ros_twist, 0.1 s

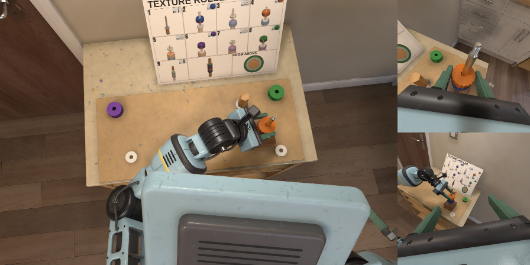R 238 -360 406, 90 15 -42, 33 -85 41, 110. L 474 -257 147, 3 -81 -59, -100 -3 -1, 50. Base. Camera 312 7 1030, 23 -7 -97, -33 -95 0

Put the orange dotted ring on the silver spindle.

right_twist: {linear: {x: 0.000, y: 0.000, z: 0.000}, angular: {x: 0.00, y: 0.00, z: 0.00}}
right_gripper: {position: 0.110}
left_twist: {linear: {x: 0.000, y: 0.000, z: 0.000}, angular: {x: 0.00, y: 0.00, z: 0.00}}
left_gripper: {position: 0.063}
cmd_vel: {linear: {x: 0.000, y: 0.000}, angular: {z: 0.00}}
